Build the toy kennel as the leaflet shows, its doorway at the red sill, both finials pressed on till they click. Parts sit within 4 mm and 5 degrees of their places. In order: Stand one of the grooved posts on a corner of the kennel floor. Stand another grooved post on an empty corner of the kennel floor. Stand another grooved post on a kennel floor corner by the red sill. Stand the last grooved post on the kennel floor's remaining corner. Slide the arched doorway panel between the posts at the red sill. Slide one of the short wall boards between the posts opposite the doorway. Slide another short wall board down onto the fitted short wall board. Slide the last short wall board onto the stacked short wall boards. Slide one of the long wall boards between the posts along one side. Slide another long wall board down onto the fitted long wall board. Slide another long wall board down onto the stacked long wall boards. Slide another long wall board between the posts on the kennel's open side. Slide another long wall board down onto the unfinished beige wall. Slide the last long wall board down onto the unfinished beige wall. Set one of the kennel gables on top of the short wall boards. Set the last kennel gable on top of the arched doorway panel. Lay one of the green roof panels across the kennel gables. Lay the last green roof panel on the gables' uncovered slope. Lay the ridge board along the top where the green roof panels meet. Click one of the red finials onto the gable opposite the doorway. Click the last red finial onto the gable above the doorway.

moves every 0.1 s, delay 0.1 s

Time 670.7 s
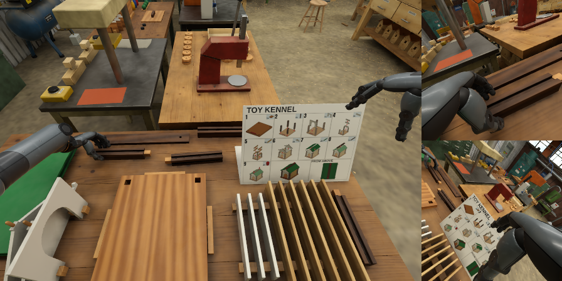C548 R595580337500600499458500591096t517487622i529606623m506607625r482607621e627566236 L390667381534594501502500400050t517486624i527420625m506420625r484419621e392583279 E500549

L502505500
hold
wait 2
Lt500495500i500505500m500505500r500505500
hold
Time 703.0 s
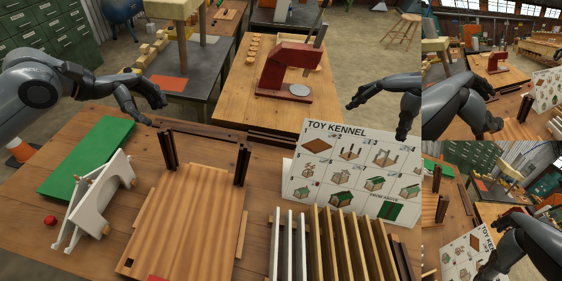C548 R595580337500600499458501591096t517487622i529606623m506607625r482607621e627566236 L460580343555582485466506406048t517486623i526421625m506421624r485421621e377573256 E500549

L446500494505502517500
L446500494505502517500
L445500494505502517500
L445500494505502517500
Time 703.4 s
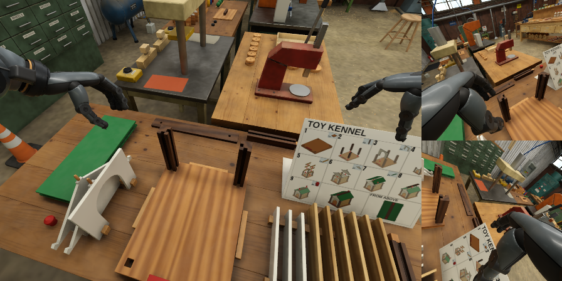C548 R595580337500600499458501591096t517487622i529606623m506607625r482607621e627566236 L436580341533594491463505407048t517486623i526421625m506421624r485421621e373567246 E500549

L445501494505502517500
L446501493504502516500
L449501494504502515500
L458502495503502513500
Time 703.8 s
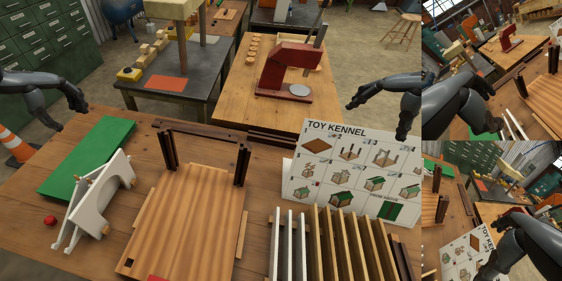C548 R595580337500600499458501591096t517487622i529606623m506607625r482607621e627566236 L412580338510600498459502409048t517486623i526421625m506421624r485421621e373567238 E500549

L469502496502501510500
L483502498
L494501500501500502500
hold
